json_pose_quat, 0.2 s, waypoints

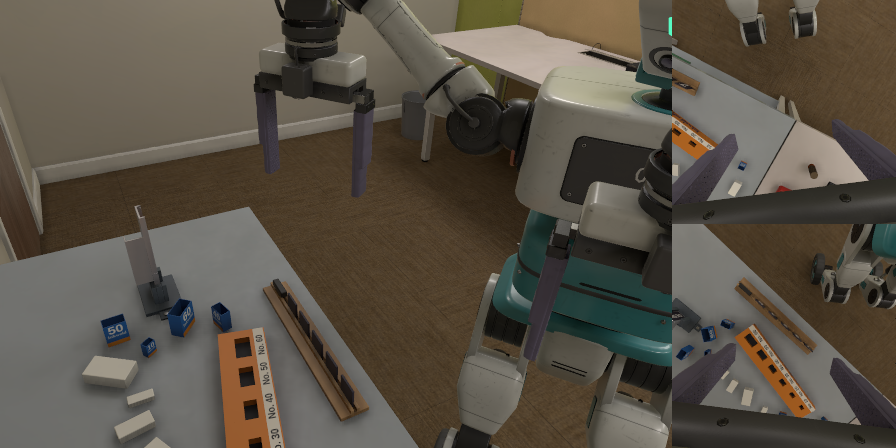R 277 -414 1100, 0 1 -100, 4 100 1, 128. L 441 -18 1079, 0 0 -100, 0 100 0, 128. Base. Camera 839 -104 1438, -75 -37 -55, -45 89 2
{"right": {"position": [0.277, -0.414, 1.100], "rotation": [0.002, 0.018, 1.000, 0.007], "gripper": 0.128}, "left": {"position": [0.441, -0.018, 1.079], "rotation": [0.000, 0.001, -1.000, 0.000], "gripper": 0.128}, "base": [0.000, 0.000, 0.000]}

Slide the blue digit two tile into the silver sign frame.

{"right": {"position": [0.277, -0.414, 1.087], "rotation": [0.008, 0.079, 0.997, 0.024], "gripper": 0.088}}
